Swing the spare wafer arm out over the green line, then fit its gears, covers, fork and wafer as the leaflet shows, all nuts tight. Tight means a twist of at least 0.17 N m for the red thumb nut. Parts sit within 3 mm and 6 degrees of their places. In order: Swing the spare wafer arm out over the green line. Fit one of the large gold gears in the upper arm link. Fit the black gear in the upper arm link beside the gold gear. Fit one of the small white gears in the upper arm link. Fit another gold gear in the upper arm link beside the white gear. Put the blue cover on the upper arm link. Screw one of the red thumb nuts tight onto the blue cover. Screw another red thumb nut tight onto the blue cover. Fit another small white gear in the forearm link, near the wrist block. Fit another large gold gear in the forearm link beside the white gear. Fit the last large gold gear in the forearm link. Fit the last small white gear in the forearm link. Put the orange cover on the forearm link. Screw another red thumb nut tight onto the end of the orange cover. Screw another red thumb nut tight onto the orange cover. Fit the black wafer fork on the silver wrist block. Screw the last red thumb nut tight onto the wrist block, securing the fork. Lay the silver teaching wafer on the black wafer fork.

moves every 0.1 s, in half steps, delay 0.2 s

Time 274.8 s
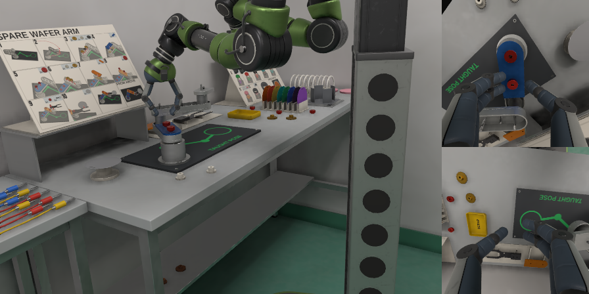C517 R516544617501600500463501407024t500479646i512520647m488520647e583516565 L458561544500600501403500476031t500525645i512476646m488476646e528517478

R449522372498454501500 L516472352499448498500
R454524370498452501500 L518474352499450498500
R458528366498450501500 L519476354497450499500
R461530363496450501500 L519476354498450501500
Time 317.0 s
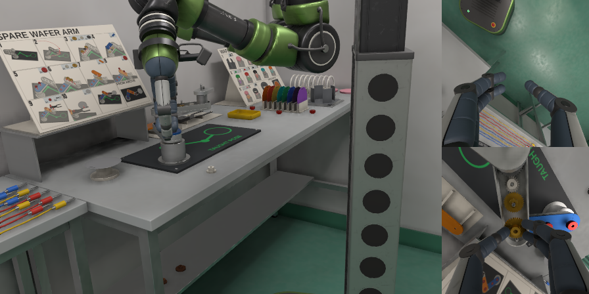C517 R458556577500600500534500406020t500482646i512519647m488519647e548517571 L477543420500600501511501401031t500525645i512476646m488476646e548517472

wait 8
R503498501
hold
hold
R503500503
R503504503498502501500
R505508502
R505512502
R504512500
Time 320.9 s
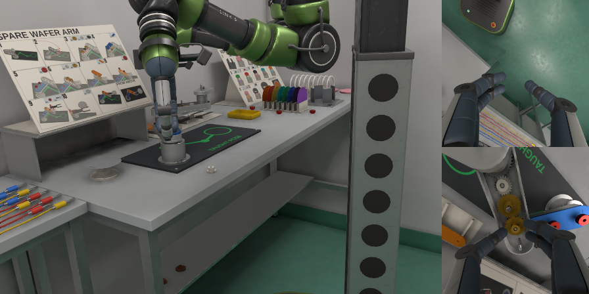C517 R459562577500600500517500401028t500478645i512522646m488524646e547516571 L477543420500600501511501401031t500525645i512476646m488476646e548517472

R511454483500494500500t500496501
R522454464500486500500t500501500i500499500
R539472434500476500500t500503500i500498500
R555492408500466500500
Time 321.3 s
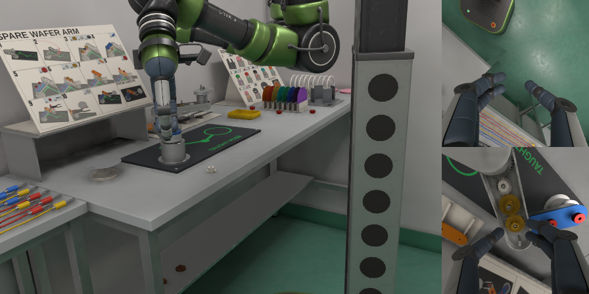C517 R459557576500600500518500402036t500472646i512526647m488524646e547516570 L477543420500600501511501401031t500525645i512476646m488476646e548517472

R563516390500460500500
R569532384500456500500
R569546384500454500500
R567556384498454501500
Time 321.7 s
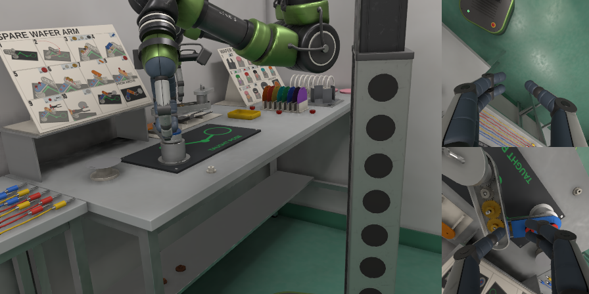C517 R467556561500600500536500407032t500475646i512524647m488524646e556518570 L477543420500600501511501401031t500525645i512476646m488476646e548517472

R568564386497454499500
R566568387497454499500
R562572388497452499500
R559574390498452501500
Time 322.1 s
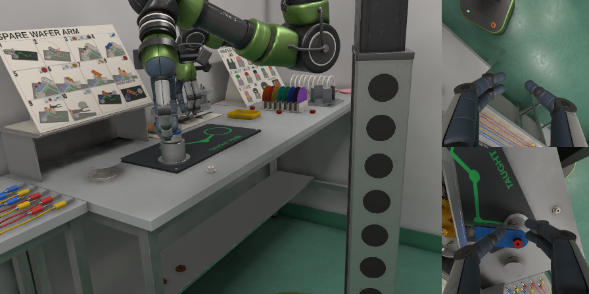C517 R478565543500600501558501418032t500475646i512524647m488524646e563518571 L477543420500600501511501401031t500525645i512476646m488476646e548517472

R549574398498456501500
R540568410498460501500
R528558427497466499500
R521546443497474499500
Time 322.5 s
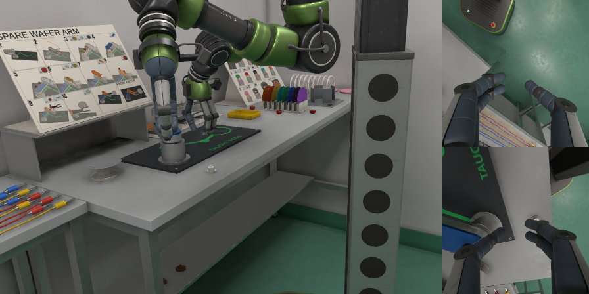C517 R486576526500600501576501436032t500475646i512524647m488524646e564518572 L477543420500600501511501401031t500525645i512476646m488476646e548517472

R515534460497482499500
R511524472498488501500
R507514485498492501500
R505508492
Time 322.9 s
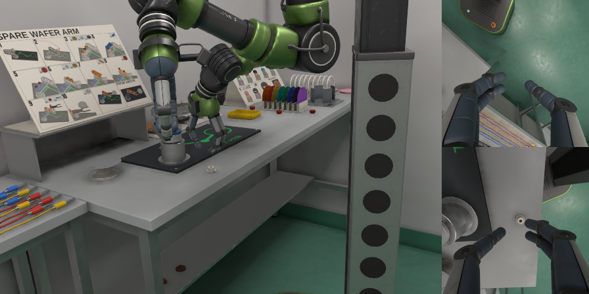C517 R489584517501600501585500447032t500475646i512524647m488524646e562518570 L477543420500600501511501401031t500525645i512476646m488476646e548517472

hold
hold
hold
hold
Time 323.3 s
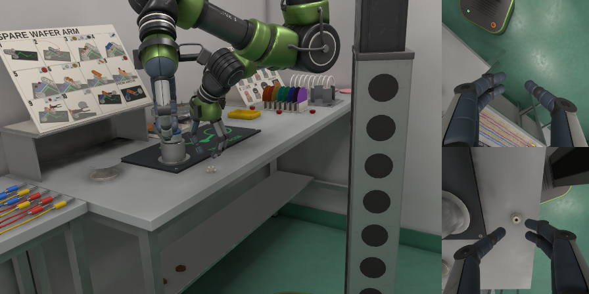C517 R490585515500600500586500449032t500475646i512524647m488524646e562518570 L477543420500600501511501401031t500525645i512476646m488476646e548517472

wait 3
R501514504t500502500i500498500m500499500
R502528506t500508498i500494499m500495499
R503542507t500503499i500498499m500498499
R502546506t500508497i500493498m500494498
R503544503t500500501i500499500m500499500
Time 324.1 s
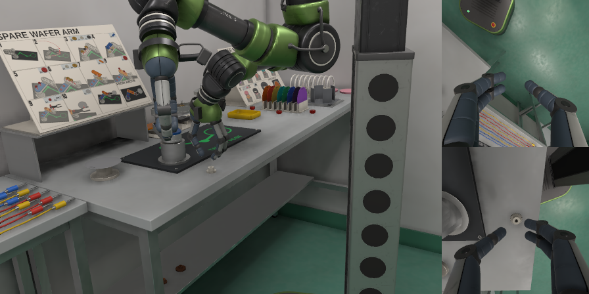C517 R490588516500600500586500449025t500479645i512521646m488521646e562518570 L477543420500600501511501401031t500525645i512476646m488476646e548517472

R503536501t500504499i500496499m500497500
R503526501t500496502i500502501m500502502
R503518501
Rm500502501
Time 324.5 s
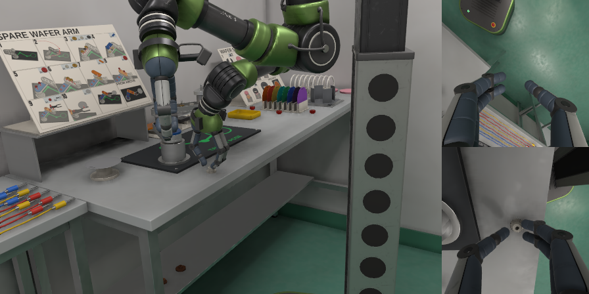C517 R490595516500600500586500449019t500482644i512518645m488518646e561518569 L477543420500600501511501401031t500525645i512476646m488476646e548517472

hold
hold
hold
Rt500505500i500496500m500495500
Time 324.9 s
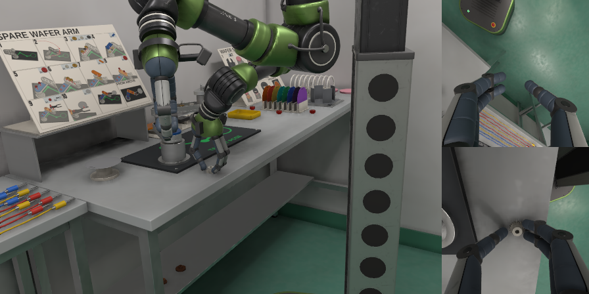C517 R490597516500600500586500449025t500479646i512520646m488521647e561518569 L477543420500600501511501401031t500525645i512476646m488476646e548517472

Rm500494500
Rt500505500i500495500
Rt500505500i500495500m500494500
Rt500505500i500495500m500494500
Rt500503500i500495500m500494500
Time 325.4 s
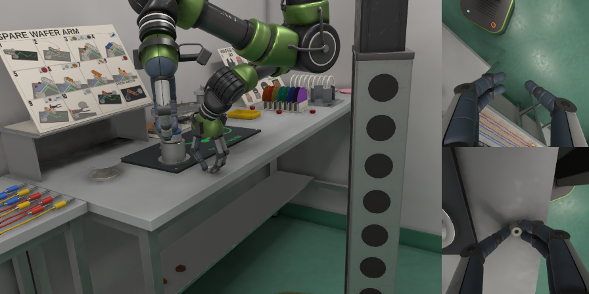C517 R490597516500600500586500449014t500484646i512515646m488515647e561518569 L477543420500600501511501401031t500525645i512476646m488476646e548517472

Rt500503499i500499500m500498499
R501502502t500506497i500497498m500496497
R501498502m500497498
R501482502t500507497i500495498m500495498
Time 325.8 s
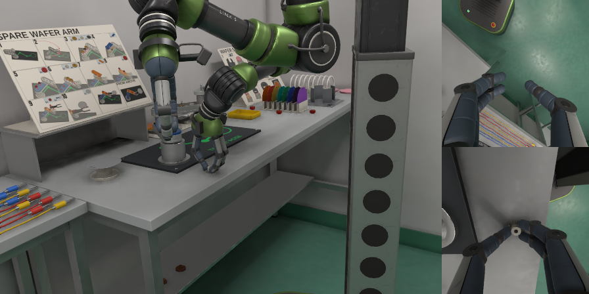C517 R490596516500600500586500449010t500486646i512513647m488512647e561518569 L477543420500600501511501401031t500525645i512476646m488476646e548517472

R501460504t500506498
R495432519500506500500
R486408537500514500500
R473396564499522498500
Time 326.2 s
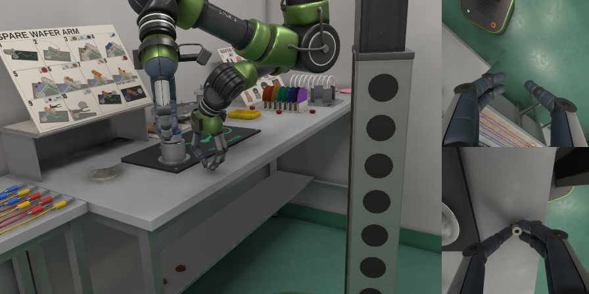C517 R490592517500600500586500449009t500487645i512514647m488513647e562518570 L477543420500600501511501401031t500525645i512476646m488476646e548517472

R461396583499530498500
R450402598499534496500
R442410606499536498500
R434418609499536498500
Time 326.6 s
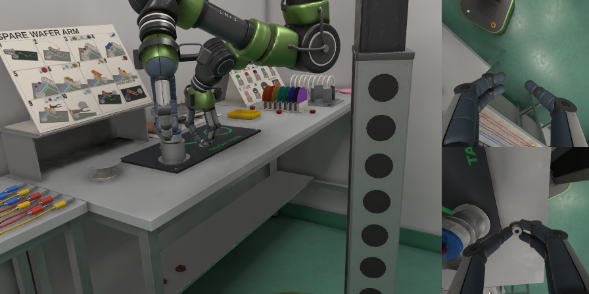C517 R484576528501600499578498437009t500487645i512514647m488513647e564518572 L477543420500600501511501401031t500525645i512476646m488476646e548517472

R429424611499536498500
R422432611499538498500
R419438614499538498500
R415442614500538500500
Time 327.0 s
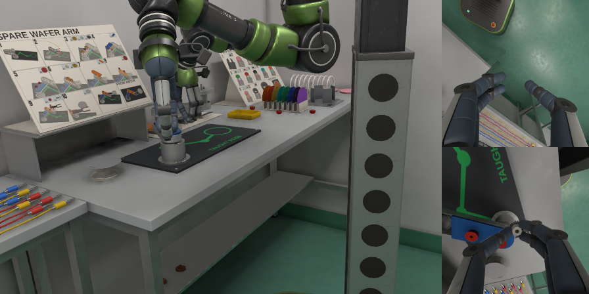C517 R473563545502600497564496423009t500487645i512514647m488513647e560518571 L477543420500600501511501401031t500525645i512476646m488476646e548517472

R415444614500536500500
R421452607499534498500
R429460595497532499500
R445476579498526501500
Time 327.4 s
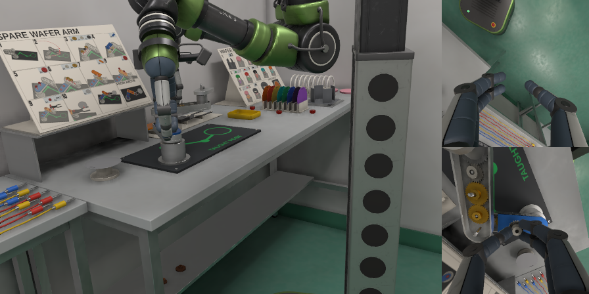C517 R459555563502600495547495412009t500487645i512514647m488513647e548517569 L477543420500600501511501401031t500525645i512476646m488476646e548517472

R457492561500520500500
R473506540500512500500
R485514523
R494514511
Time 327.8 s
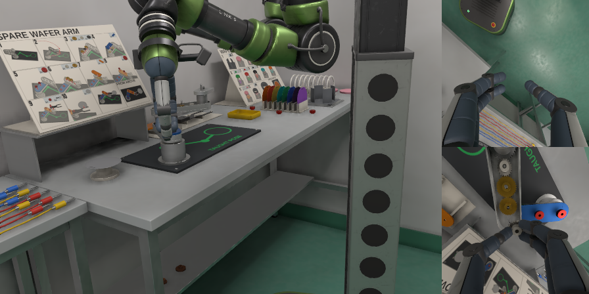C517 R451552573502600494536493407009t500487645i512514647m488513647e540515570 L477543420500600501511501401031t500525645i512476646m488476646e548517472

R500510504501502502500
hold
hold
hold
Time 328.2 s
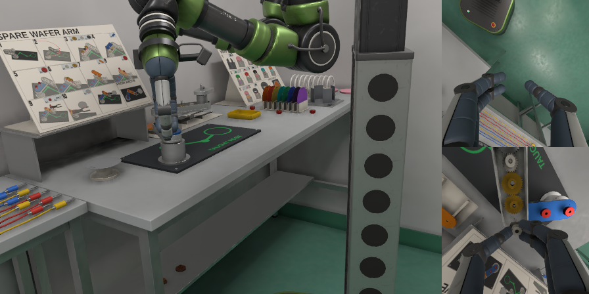C517 R450554575502600494534494406009t500487645i512514647m488513647e539515570 L477543420500600501511501401031t500525645i512476646m488476646e549517472

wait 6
R503502501
R504504500499500498500
R504508500
R504510499
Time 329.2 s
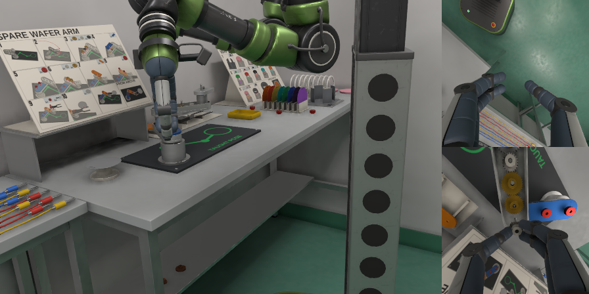C517 R450555575502600494534494406009t500487645i512514647m488513647e540515570 L477543420500600501511501401031t500525645i512476646m488476646e548517472

R504512499
R504514499
R503514501498502501500
R503514501498504501500
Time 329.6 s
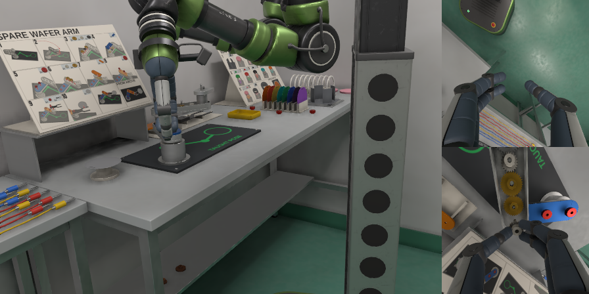C517 R450557574503600494534493406009t500487645i512514647m488513647e540515570 L477543420500600501511501401031t500525645i512476646m488476646e548517472

R503514501498508501500
R503514501500516500500
R503512501500520500500
R503512501500522500500
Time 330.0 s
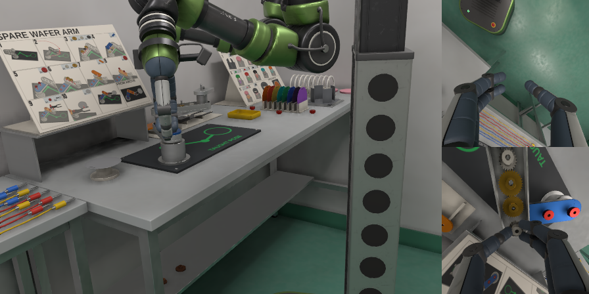C517 R450559574502600493531493405009t500487645i512514647m488513647e540515570 L477543420500600501511501401031t500525645i512476646m488476646e548517472

R503498501500498500500
hold
hold
hold
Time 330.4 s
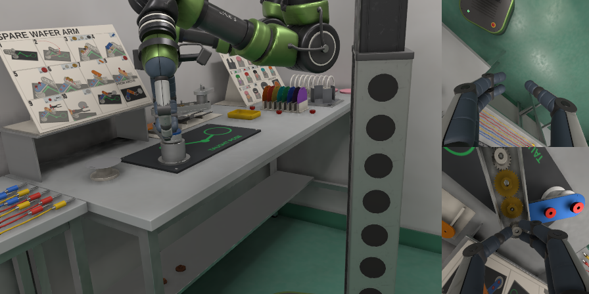C517 R450560574502600493527493404009t500488645i512514647m488513647e539515570 L477543420500600501511501401031t500525645i512476646m488476646e548517472

hold
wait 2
R502502499
R502506499
R502510499
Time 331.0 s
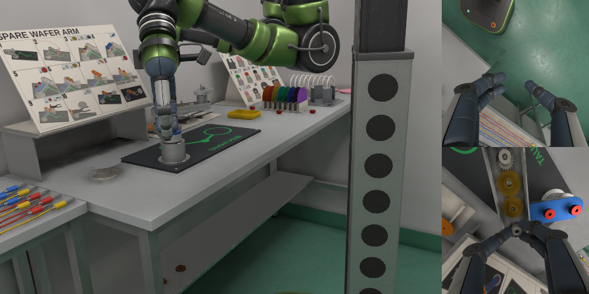C517 R450560574502600493529493404009t500488645i512514647m488513647e539515570 L477543420500600501511501401031t500525645i512476646m488476646e548517472

R503512501
R503512501
R503512501
R503510501
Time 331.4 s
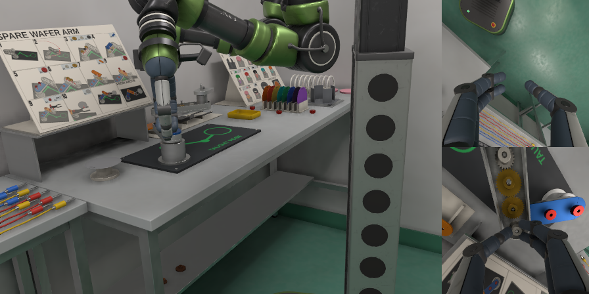C517 R450561574502600493529493404009t500488645i512514647m488513647e540515570 L477543420500600501511501401031t500525645i512476646m488476646e548517472

R503510501
R503508501
hold
hold
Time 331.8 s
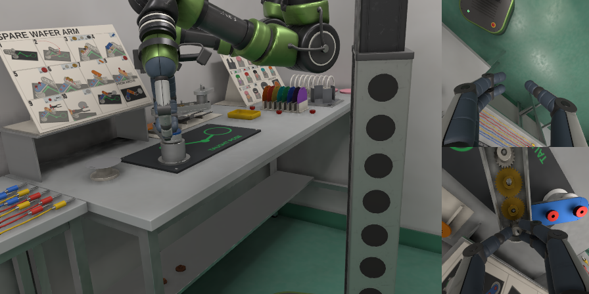C517 R450563574502600493529493404009t500488645i512514647m488513647e540515570 L477543420500600501511501401031t500525645i512476646m488476646e548517472

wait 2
Rt500501499i500498499m500498499
Rt500496501i500502500m500503500
Rt500494501i500504500m500505500
Rt500493501m500505500
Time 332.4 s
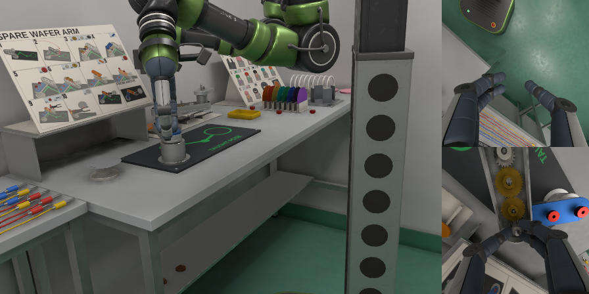C517 R450564574502600493529493404009t500487645i512514647m488513647e540515570 L477543420500600501511501401031t500525645i512476646m488476646e548517472

Rt500493501m500505500
Rt500492501i500501500
Rt500492502m500506501
R501496502t500491502m500507502
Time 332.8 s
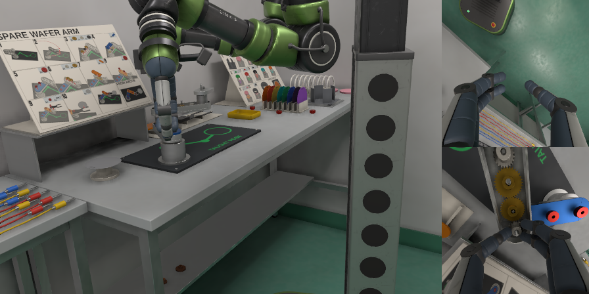C517 R451563574502600493529493404013t500486644i512517647m488514645e540515570 L477543420500600501511501401031t500525645i512476646m488476646e548517472

R501486502t500490502
R501476502t500489503m500508502
R501472502m500508502
R501476502t500493502m500502501
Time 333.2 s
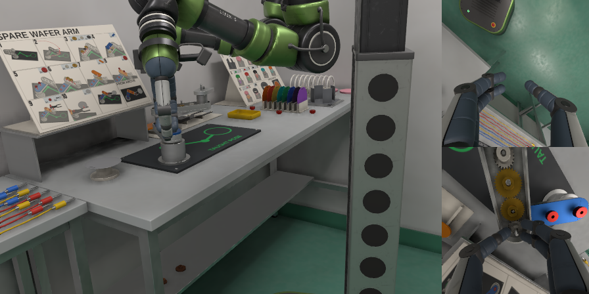C517 R451562574502600493529493404020t500481645i512517647m488518647e540515570 L477543420500600501511501401031t500525645i512476646m488476646e548517472

Rt500498501m500498500
Rt500504499m500496499
Rt500506499
hold
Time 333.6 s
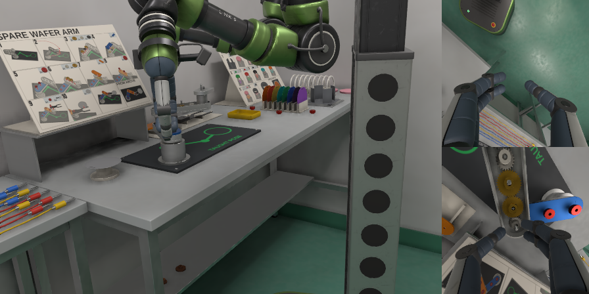C517 R450559575502600493528493404025t500476647i512517647m488520647e539515570 L477543420500600501511501401031t500525645i512476646m488476646e548517472

hold
R503498501
R505490507500498500500t500494500i500507500m500506500
R512472521501492502500t500485500i500515500m500515500
R521460543503482501500t500480500i500521500m500521500
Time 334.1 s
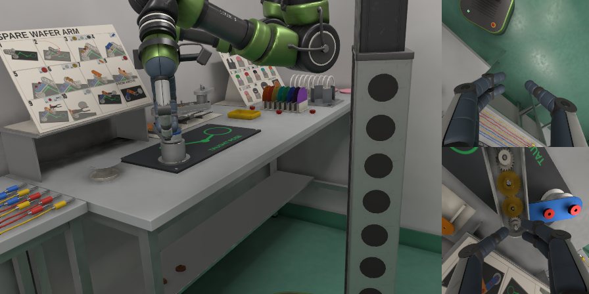C517 R450559574502600493529493404020t500481646i512518647m488518647e539515570 L477543420500600501511501401031t500525645i512476646m488476646e548517472

R530462578503474501500
R529482609504466500500
R517514633505462502500
R497542643505458502500
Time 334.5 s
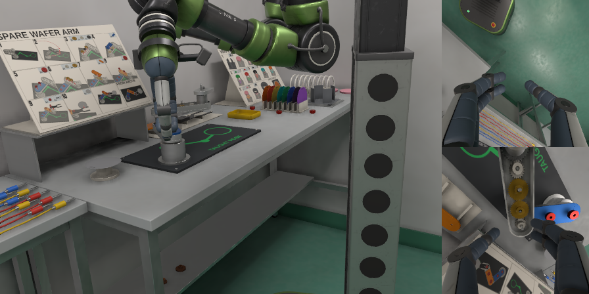C517 R453554582502600494538494408059t500461646i512537647m488537647e544516573 L477543420500600501511501401031t500525645i512476646m488476646e548517472

R475562642503456503500
R458574638503456503500
R444580633504456505500
R437582627504458505500
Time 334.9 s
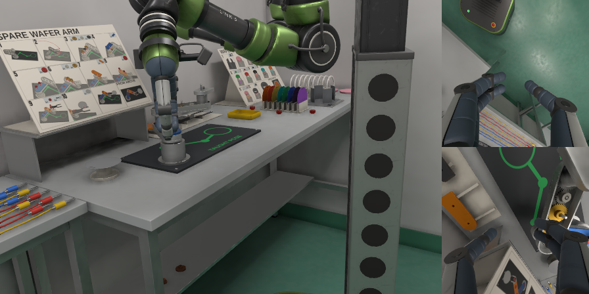C517 R452560604503600496558495419063t500460646i512539647m488539646e544516577 L477543420500600501511501401031t500525645i512476646m488476646e548517472

R432578618505462507500
R431572606504468505500
R434562585504476505500
R441552565504482505500
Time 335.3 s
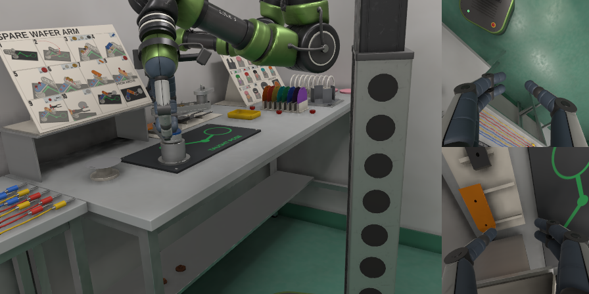C517 R442573624502600498575497434063t500460646i512539647m488539646e533512585 L477543420500600501511501401031t500525645i512476646m488476646e548517472

R453538544501488504500
R463526527501492504500
R476514516
R484508508
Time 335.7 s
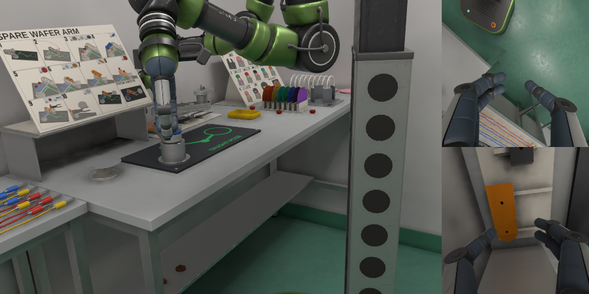C517 R432581634501600500581499442063t500460646i512539647m488539646e523506591 L477543420500600501511501401031t500525645i512476646m488476646e549517472

R491504505
hold
hold
hold
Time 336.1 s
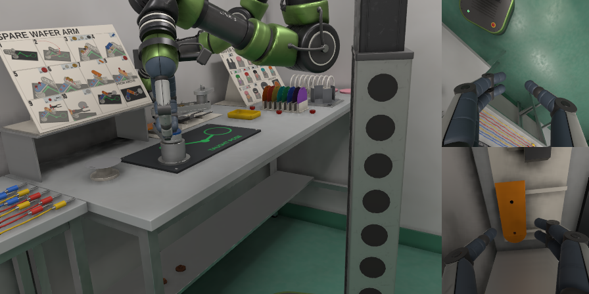C517 R430583636500600500582500442063t500460646i512539647m488539646e520505592 L477543420500600501511501401031t500525645i512476646m488476646e549517472

R502500499
hold
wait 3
R502512499
R499526498
